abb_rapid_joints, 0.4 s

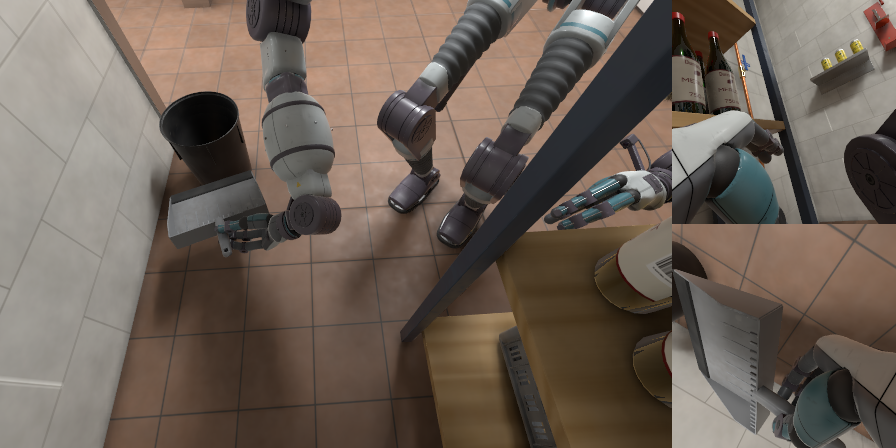R joints 53 31 -64 90 -25 -90 -67, 604 -293 296, 66 -75 3, 0 -4 -100, 17, tips 22 49 153, 30 90 154, 5 83 153. L joints -32 29 2 115 4 50 23, 204 254 459, 67 -48 -56, -62 5 -78, 119, tips 21 14 152, 30 -130 154, 6 -130 154. Torso joints 197. Camera 703 155 978, -37 -33 -87, -66 75 -1
T_ROB_R: MoveAbsJ [53.4,31.2,-63.8,90.4,-25.2,-89.7,-66.7], vmax, fine, tool0;
T_ROB_R: g_MoveTo 16.7;
T_ROB_R: Set_thumb [21.7,49.5,152.7];
T_ROB_R: Set_index [29.5,90.1,153.9];
T_ROB_R: Set_middle [5.5,83.2,152.7];
T_ROB_L: MoveAbsJ [-32.2,29.1,2.2,115.0,4.2,50.3,22.9], vmax, fine, tool0;
T_ROB_L: g_MoveTo 119.0;
T_ROB_L: Set_thumb [21.4,13.5,151.9];
T_ROB_L: Set_index [29.9,-129.6,153.6];
T_ROB_L: Set_middle [5.8,-130.1,154.5];
Set_torso [196.5];

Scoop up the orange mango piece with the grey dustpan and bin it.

T_ROB_R: MoveAbsJ [53.9,23.9,-67.3,72.6,-28.3,-81.5,-61.5], vmax, fine, tool0;
T_ROB_R: g_MoveTo 1.9;
T_ROB_R: Set_thumb [19.6,73.4,142.7];
T_ROB_R: Set_index [29.8,72.9,150.0];
T_ROB_R: Set_middle [6.6,73.7,149.4];
T_ROB_L: MoveAbsJ [-32.2,29.1,2.2,115.0,4.2,50.4,22.9], vmax, fine, tool0;
T_ROB_L: Set_index [29.9,-129.5,153.6];
T_ROB_L: Set_middle [5.8,-130.0,154.5];
